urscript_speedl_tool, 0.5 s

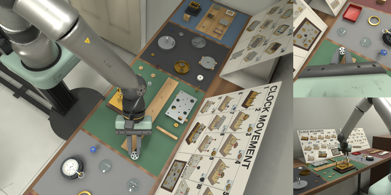R -33 685 152, 0 76 -65, -100 0 1, 16. Base. Camera 1586, 1 89 46, 100 -1 0

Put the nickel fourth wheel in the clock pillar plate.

speedl(in_tool([-0.001, -0.002, 0.030, 0.00, 0.00, 0.00]), a=5)
rq_move(219)
set_base([0.000, 0.000, 0.000])
